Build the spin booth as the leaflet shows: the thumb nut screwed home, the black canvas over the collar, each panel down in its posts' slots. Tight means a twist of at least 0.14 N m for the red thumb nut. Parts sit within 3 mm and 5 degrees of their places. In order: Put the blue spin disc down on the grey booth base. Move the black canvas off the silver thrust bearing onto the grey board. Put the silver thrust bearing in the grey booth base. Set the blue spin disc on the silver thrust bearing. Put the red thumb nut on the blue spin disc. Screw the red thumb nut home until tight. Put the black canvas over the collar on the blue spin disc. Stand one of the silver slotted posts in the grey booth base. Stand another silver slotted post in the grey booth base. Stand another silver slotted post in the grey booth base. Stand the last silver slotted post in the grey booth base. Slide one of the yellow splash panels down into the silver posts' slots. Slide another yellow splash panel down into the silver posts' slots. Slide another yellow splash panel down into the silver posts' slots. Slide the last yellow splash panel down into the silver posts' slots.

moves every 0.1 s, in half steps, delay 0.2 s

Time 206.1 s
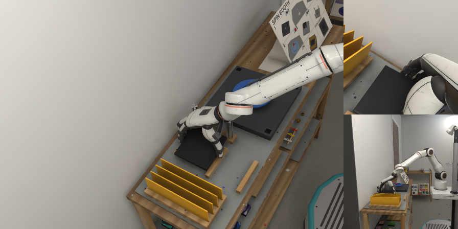C548 R489775460493600493416498555136t522483672i531643676m506645676r482641673l460652642e620671451

R510400509
R518404517
R537422539
R557446558498500499500
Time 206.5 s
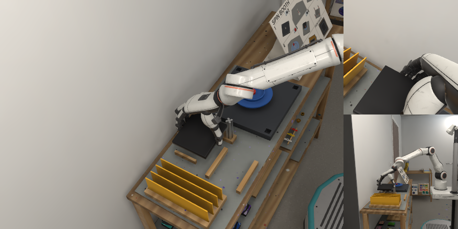C548 R490756461492599493417497555136t522483673i531643676m506645676r482641673l460652642e626668451

R568474571496500501500
R573490577
R575498577498500501500
R573498577
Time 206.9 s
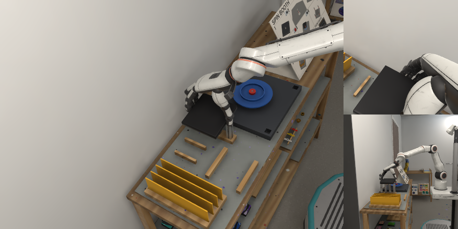C548 R502746474491599492416497555136t522483673i531643676m506645676r482641673l460652642e637662454

R574498579498500499500
R575498577498500499500m500495501
R575498577498500499500i501497501
R573498577498500499500i501496501m500495501
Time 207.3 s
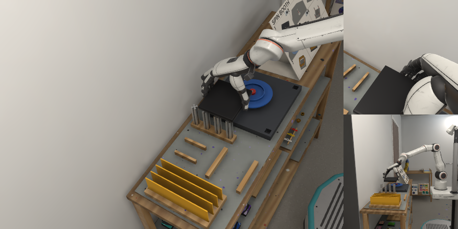C548 R518746491490599490416497554136t522483673i531643677m506645676r482640673l460652642e650658457

R573498577498500499500m499495501
R575500577498500499500
R572508574498500499500i501496501
R565524569
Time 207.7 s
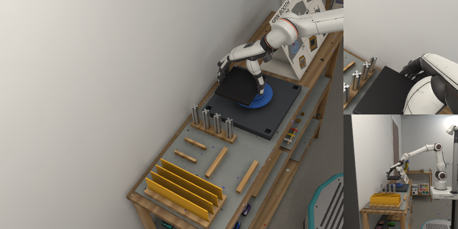C548 R534746507489599488416497554136t522483672i532641677m506640677r482640674l460652642e660656457

R544554546500502500500
R519576522
R505572503501500498500
R502552501
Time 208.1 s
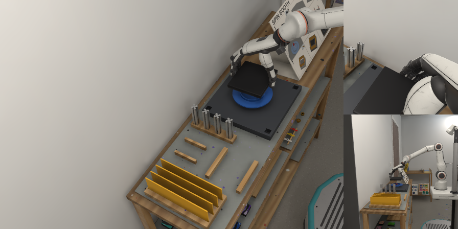C548 R545755519488598486416497555136t522482672i532640677m505639677r482639674l460652642e663655458

R502524501
R502506499
hold
hold
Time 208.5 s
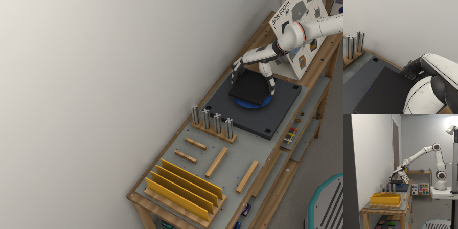C548 R545764520489598486416498554136t522482672i532640677m505639677r482639674l460652642e659656461

hold
hold
hold
R501498498
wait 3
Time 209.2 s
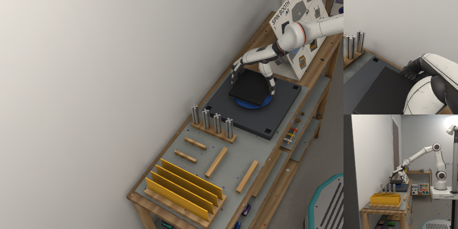C548 R545764519489598487416498554136t522482672i532640677m505639677r482639674l460652642e659656461

R505504497497500503500
R510510494496500507500
R509514496497500505500
R506516500
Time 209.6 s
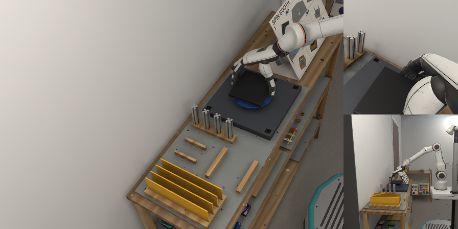C548 R545765519487598485416497554136t522482672i532640677m505639677r482639674l460652642e659656461

R502510501
hold
hold
hold
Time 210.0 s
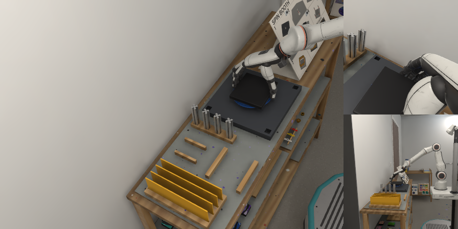C548 R546768518486598484416496554136t522482672i532640677m505639677r482639674l460652642e658656461

R502500499t500502500i500499500m500499500r500499500
Rt501500500i500500501m500499500r500500501
Rt500499499i500501500m500501500r500501500l500501499
Rt500498499i500502500m500502500r500502500l500502499
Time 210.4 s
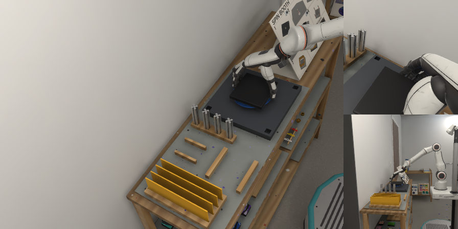C548 R546768518486598484416496554136t522482672i532640677m505639677r482639674l460652642e658656461

Rt499498499i500502500m500503500r500503500l500503498
Rt500497498i500503500m500503500r500503500l500503498
R502498501t500491495i499510498m500512499r500514496l500507494
Rt501486492i499515493m500516495r500514494l500507495
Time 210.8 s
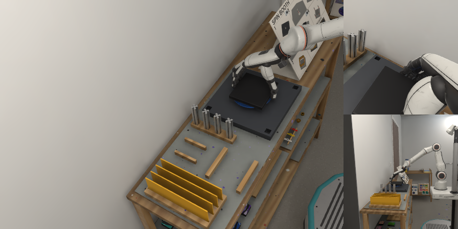C548 R546768518486598484416496554136t522479671i532643678m505642677r482642674l460654641e659656461

Rt499489494i499512494r500513494l500503498
Rt499496497i499506496r500507497l500499502
Rt499502501l500496503
Rt503503502l500496503
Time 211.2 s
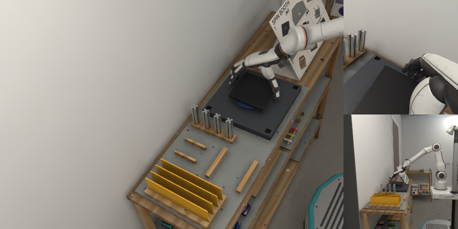C548 R546768518486598484416496554136t521466664i531658672m505658673r482657668l460661636e658656461

Rt500504503
Rt496505503
Rt500504503
R502502501t502504503
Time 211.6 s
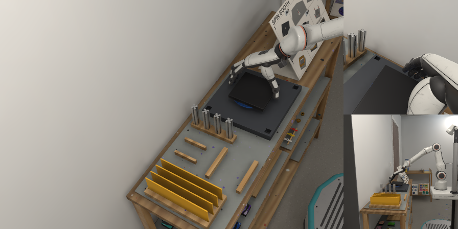C548 R546768518486598484416497554136t522470666i530658671m505659672r482660668l461653642e658656461

R502510501t502502502
R498512501
R490506506
R487500509t500502501
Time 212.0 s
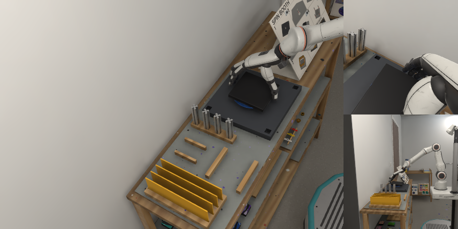C548 R546769518486598484416497554136t522473669i530658671m505659672r482660668l461653642e658656462

R487498509
R492498506t500502500
R495498503
Rt499505501
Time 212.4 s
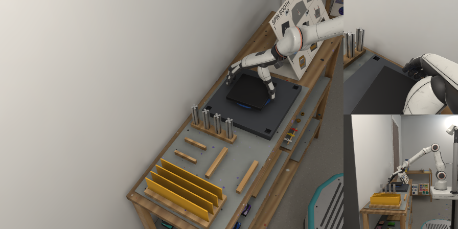C548 R543770520486598484416497554136t522472669i530658671m505659672r482660668l461653642e655657463

hold
R499496504t499505502
Rt499505502
Rt499506502
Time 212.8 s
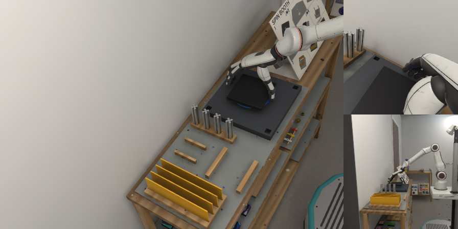C548 R543770520486598484416497554136t522472669i530658671m505659672r482660668l461653642e655657464

hold
R500498500502502501500t499507502
R503496497505502497500t499507502
R506496493508502494500t499507502
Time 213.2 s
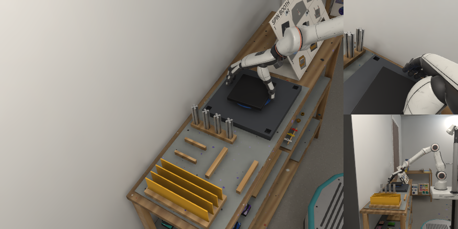C548 R543770520486598484416497554136t522473669i530658671m505659672r482660668l461653642e655657464

R506496491508502492500
R507496489508502492500
R508496492508502494500t500502501
R508498494505500495500t500499500
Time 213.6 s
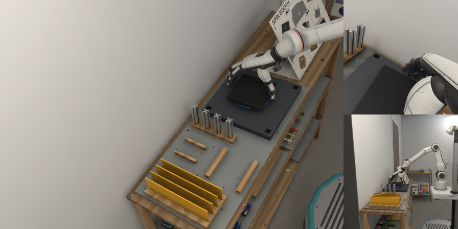C548 R544770519491599489417498556136t521478670i530658671m505659672r482660668l461653642e656657462

R505498497t501496499
Rt501496499
Rt501497499
hold
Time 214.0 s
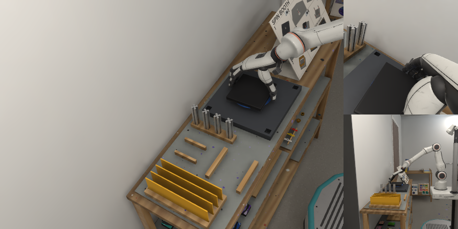C548 R545770518493599492417499556136t521477670i530658671m505659672r482660668l461653642e657656460

Rt500504503i500495503m500495503r500493503l500495503
hold
Rt500505503i500495503m500495503r500494503
Rt500504502i500499500m500499501r500496502l499502499
Rt500503500i500498500m500500499r500497502l499503499
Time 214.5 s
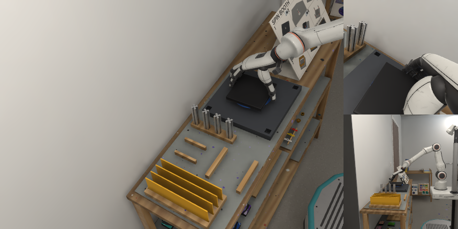C548 R545770518494599492417499556136t521479673i530655674m505654675r482654670l462645647e657656460

Rt500506501i500497501r501500500
Rt500508502i500495502m500499500r500499500
Rt500507502r500498500
Rt500507502i499495502m500498501r500498500
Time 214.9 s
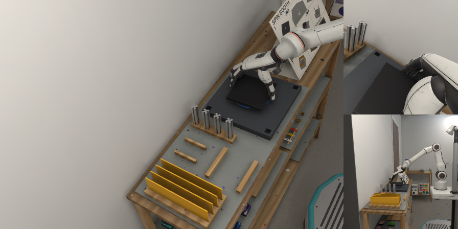C548 R546770518494599492417499556136t521482673i530653674m505654674r482653671l461647646e657656460

R503500503t500508502m500497501r500499500l500499501
R503500505i500495502
Ri500495502
Rt499508502i500495502r500501500
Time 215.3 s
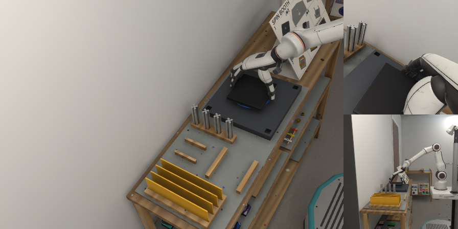C548 R546770518493599492417499556136t522483674i530652675m505652676r482652671l461647646e657656460

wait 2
R501500502t498507502
R503500505t498504501i500498500
Rt498502500i500499500m500501500
Rt499501500
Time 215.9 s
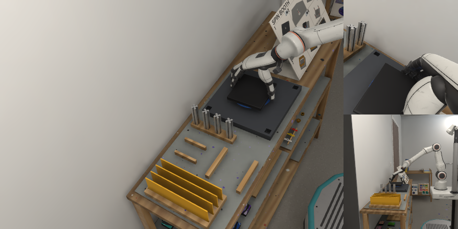C548 R546769518493599492417499556136t522483674i530651676m505651676r482653671l461646646e657656461

Rt499500500i499500500
Rt500504501i499498501
Rt500503501i500499500
Rt500501500
Rt500499500i501501500
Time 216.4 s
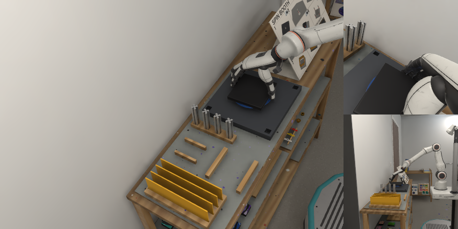C548 R546770519494599492417499556136t521483674i530651675m505652676r482653671l461646646e657656461

Rt500498499i500502499m500502499r500502499l500502499
Ri500503498m500503498r500503498l500503498
Rt500497498i500503498m500503498r500504498l500503498
Rt500496498i500504498m500504498r500504497l500505497
Rt500497498r500503498l500505497
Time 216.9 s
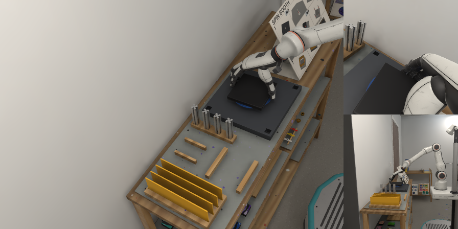C548 R546770519494599492417499556136t521481673i531653674m505654674r482655670l461647646e657656461

Rt500497498i500502499l499508495
Ri499502499m500502499r500501500
Rt500498499r500501500
Rl500502498
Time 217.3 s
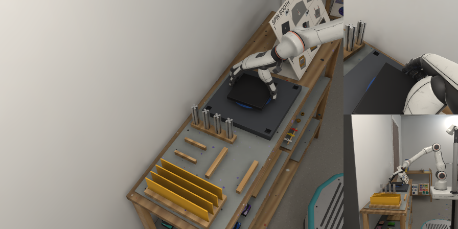C548 R546770519494599492417499556136t521477670i531656672m505657673r482658667l460653642e657656461

Rt500499500
hold
Rl499504497
R502496501
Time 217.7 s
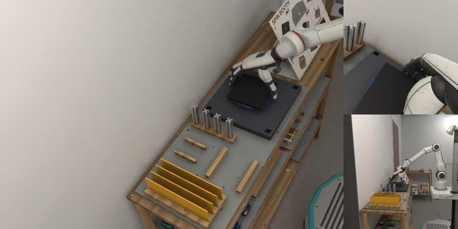C548 R546770519494599492417499556136t521475670i530658672m505659672r482659667l461652643e657656461

R500476500
R501452498
R509432482
R518426463
R519436459
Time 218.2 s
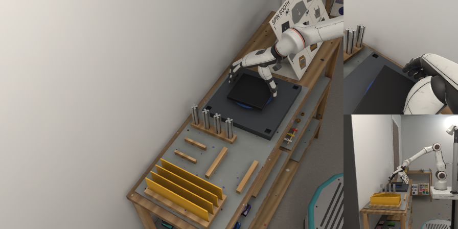C548 R546765519493599492417499556136t521475670i530658672m505659672r482659667l461653642e659656459

R517456467
R509478482
hold
hold
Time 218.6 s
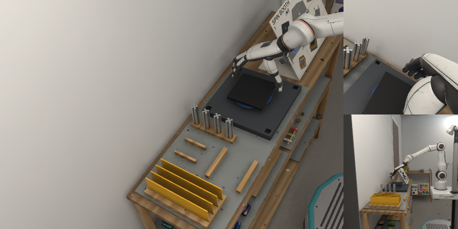C548 R549752512493600493417498556136t521475670i530658672m505659672r482659667l461653642e669655453

R502500501
Rl499504497
Rt500501501i499499501m500490501r500498500
Rt500503503i496496503m500454496r500468503l499496503
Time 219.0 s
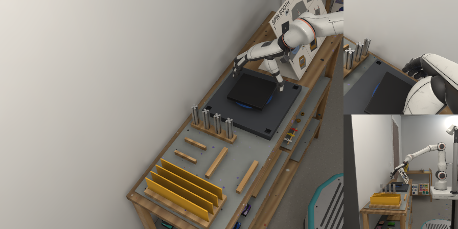C548 R549751511494600492417499556136t521475670i530658672m505659672r482659667l461653642e669655453

Rt500507504i493493504m501421471r501423486l503452510
Rt500510505i493492504m503421443r503406443l509409484
Rt500507503i496494502m504454446r503438430l509414444
Rr502478451l502456438
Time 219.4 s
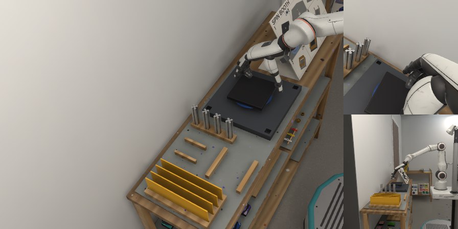C548 R549751511494600492417499556121t521479673i524653675m505591655r482599662l463622653e669655453

Rm500497490
Rm500499492r501500497l502501488
R502496499t500503501i500497501r501500494l502500495
R501478496500498500500t500508502i500492502
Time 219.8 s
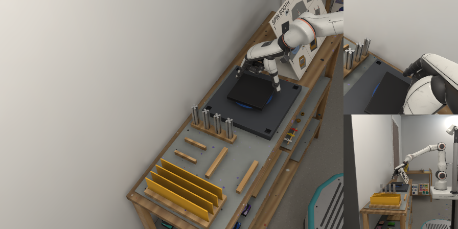C548 R549751511494600492417499556099t521485675i522648676m508562611r485556600l468556589e669655453

R496462493502494499500t500511501i500488501
R490470483508482500500t500512500i500490500
R485488471511472499500t500510500i500493499
R482498466513468499500t500510499i500492499
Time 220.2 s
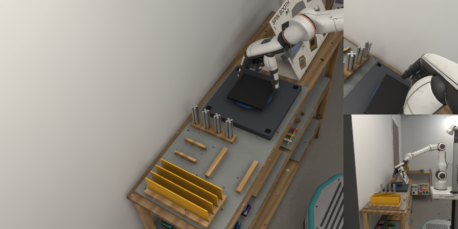C548 R548746510494600494415498553083t522495677i522636679m509562605r486557595l470555585e670655452

R479498463513466499500t500512500i500488500
R479498461513464499500t500511500i500488500
R480498464513466499500t500512500i500487500
R482500464513466499500t500510500i500488500
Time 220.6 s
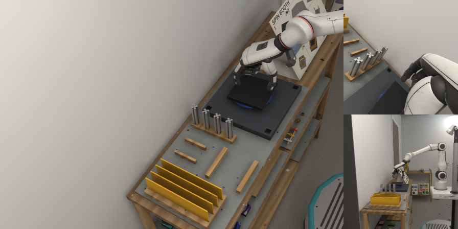C548 R544745502496600503405496530063t522509677i522624678m509562605r486557595l470555585e670655452

R482500464513466499500t500510500i500488500
R480500464511466499500t500510500i500488500
R482500464511466499500t500509500i500495500
R482500464513466499500t500509500i500495500
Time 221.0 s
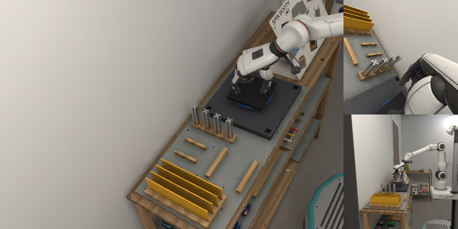C548 R539745495496599512400495504042t522521677i522608678m509562605r486557595l470555585e668655453

R482500464513466499500t500501500i500496500r500501499
R482500464511466499500t501510498i501484497m500500497r500501497l500500497
R482500466510466501500t500503500i500498500m500500501r500500499l500500499
R482500464510466501500t500509499i500493499m500500499r499500499l500500499
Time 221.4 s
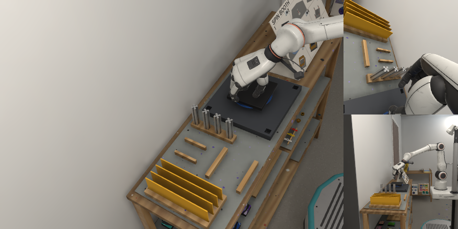C548 R535746488493598521403498477031t522530677i522601678m509562605r486557594l470556585e665655454

R482500464513466499500t499498501i499506501m500500502r499500501l500500502
R482498466513466499500l500500501
R484498467511466499500r500500501
R484500467511466499500
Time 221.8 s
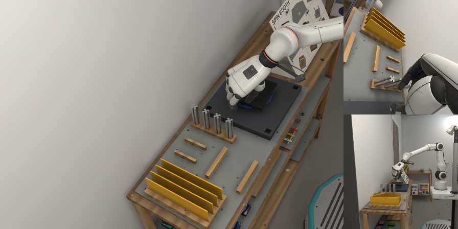C548 R530746480488595528412503453022t522535676i522597677m509562605r486557593l470556584e662655454

R484500465513466499500
R482498464513466499500
R484500467511466499500
R485508469511468499500
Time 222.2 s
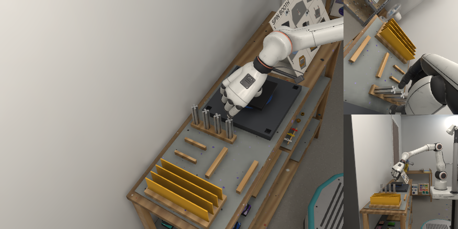C548 R525746473481592534427510432026t521533677i522599678m509562605r486557594l470556584e658656455

R488518474509472498500
R490528491504484499500
R492536506
R497524510
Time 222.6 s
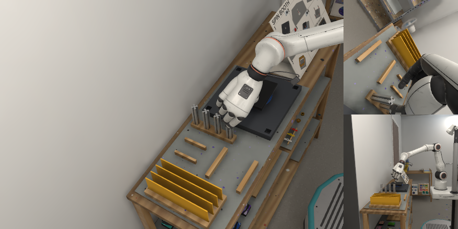C548 R521748467474590536445517418026t521533677i522599678m509562605r486557594l470556584e652657455

hold
R504498501
hold
hold
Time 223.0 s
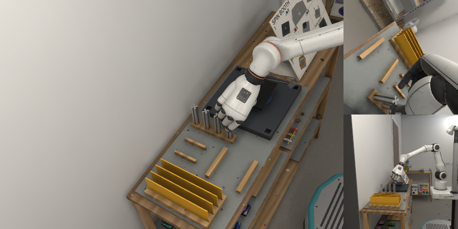C548 R520753468474590536445517418026t521533677i522599678m509562605r486557594l470556584e649658456

hold
hold
R503496503
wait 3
R499508504502500501500t500506500i499497500
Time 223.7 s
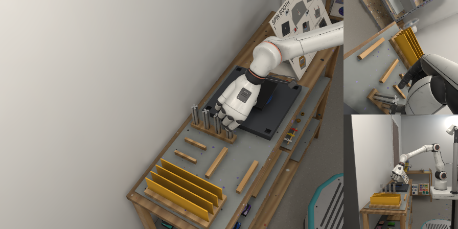C548 R521753468474590536445516418026t521533677i522599678m509562605r486557594l470556584e649658456

R494518507
R492526508t500506500i500496500
R491524510t500504500i500496500
R493522511i500496500
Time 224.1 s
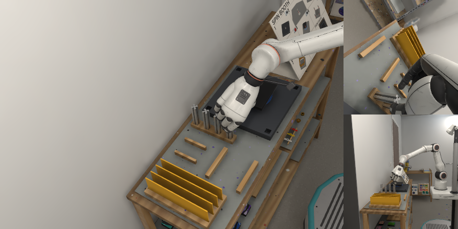C548 R519756469474590536445517418020t521538677i521598678m509562605r486557594l470556584e648658456

R496518509500500500500i500496500
R498510506t500503499
Rt501510498i501492498m500500497r500501497l501500497
Rt500501500i500499500m500501500r500501500l501500500
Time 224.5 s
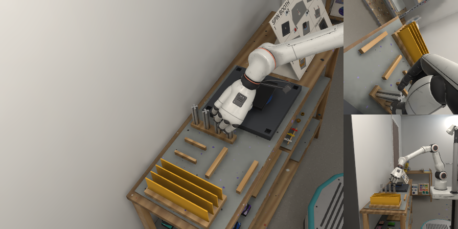C548 R518761471475590536445517418015t521541677i522593678m509562605r486557594l470556584e644659457

Rt500504499i500495499m500500498r500500499l500500499
Rt499494501i499502501m500500502r500500502l500500502
hold
Rt500499501i500501501r500500501
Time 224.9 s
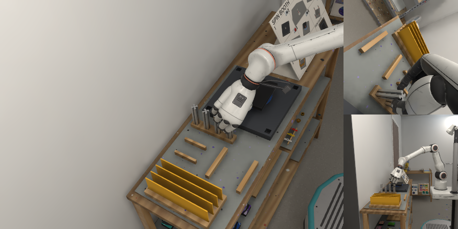C548 R517761471474590536445517418008t522546676i522589677m509562604r486557593l470556583e644660457

Rt500504500i500496500
Rt500505500
Rt500505500i500495500
Rt500504500i500496500
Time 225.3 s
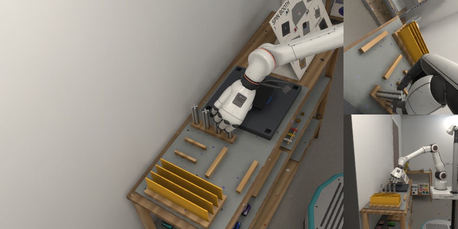C548 R517761471474590536445517418009t521545676i522589678m509562605r486557594l470556585e644660457

Rt500499500i500499500
Rt501505498i501494498m500500499r500500499l501500499
Rt501512496i502488496m500500495r500500496l501500496
R502494501t502518495i503484495
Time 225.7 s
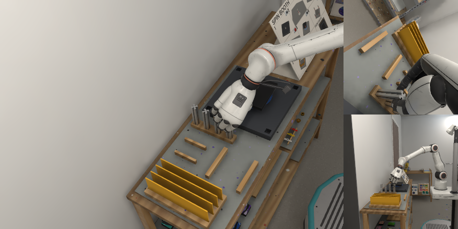C548 R517761471474590536445517418006t521546677i522586678m509562605r486557594l470556585e644659457

R502478501m500500495r500500496l501501496
R504456501t501516495i502484495m500500495r500500496l501501496
R504432501r500500496
R505416505m500500496r500501496l500501497
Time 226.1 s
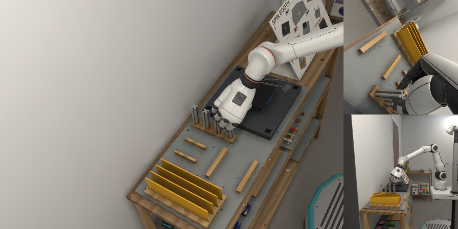C548 R517758471474589536445517418003t522549676i523585678m509562600r486557589l470556580e644659457

R507420531m500500496r500501496l500501497
R513440561499502498500
R515470585499502496500m500500496r499501496l500501497
R518488598m500500496l500501497
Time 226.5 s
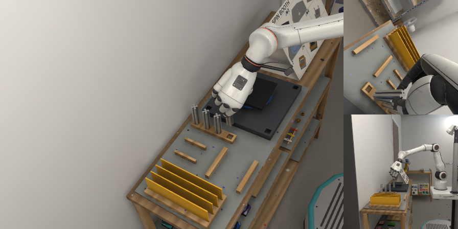C548 R518742475474589536445517418003t521549676i522585678m509562594r486558584l470558576e648658457

R518500604499502496500
R520500606m500502498r500502498l500501499
R519498602499502496500
R519498600
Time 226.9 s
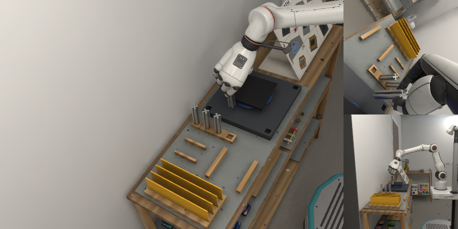C548 R522739496476591535445517419003t521549676i522585678m510563590r486559581l469559573e646659462

R519498602
R519498602501500496500
R519498602499502496500
R517500600
